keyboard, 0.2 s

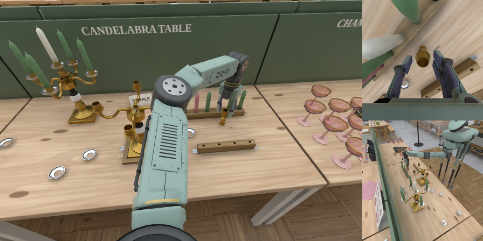R 216 530 609, 0 100 0, 77 0 -64, 50. Base. Camera 1353, 0 70 71, 100 0 0

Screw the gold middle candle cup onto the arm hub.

> k1 x40
